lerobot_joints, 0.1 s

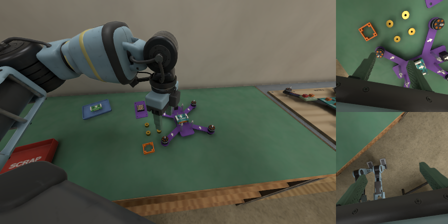R joints 27 122 29 122 128 -90 42, 365 -339 206, 0 0 -100, 0 -100 0, 110. L joints 135 34 -88 110 -76 95 -20, 461 124 100, -1 0 -100, 99 -10 -1, 65. Torso joints 326. Base. Head 19 44. Camera 218 27 381, 68 24 -69, 33 -95 0
{"right_j1.pos": 27.1, "right_j2.pos": 121.9, "right_j3.pos": 29.4, "right_j4.pos": 121.9, "right_j5.pos": 128.5, "right_j6.pos": -90.3, "right_j7.pos": 41.9, "right_grip.pos": 100, "left_j1.pos": 135.3, "left_j2.pos": 34.2, "left_j3.pos": -88.0, "left_j4.pos": 109.7, "left_j5.pos": -76.3, "left_j6.pos": 95.1, "left_j7.pos": -19.6, "left_grip.pos": 59, "t1.pos": 325.9, "forward.pos": 0.0, "left.pos": 0.0, "turn_left.pos": 0.0, "pan.pos": 19.0, "tilt.pos": 43.6}

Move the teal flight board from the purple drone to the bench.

{"right_j1.pos": 27.1, "right_j2.pos": 121.9, "right_j3.pos": 29.4, "right_j4.pos": 121.9, "right_j5.pos": 128.5, "right_j6.pos": -90.3, "right_j7.pos": 41.9, "right_grip.pos": 100, "left_j1.pos": 132.7, "left_j2.pos": 28.2, "left_j3.pos": -86.5, "left_j4.pos": 98.7, "left_j5.pos": -79.4, "left_j6.pos": 96.5, "left_j7.pos": -47.9, "left_grip.pos": 59, "t1.pos": 325.9, "forward.pos": -0.1, "left.pos": 0.1, "turn_left.pos": 0.0, "pan.pos": 19.0, "tilt.pos": 43.6}
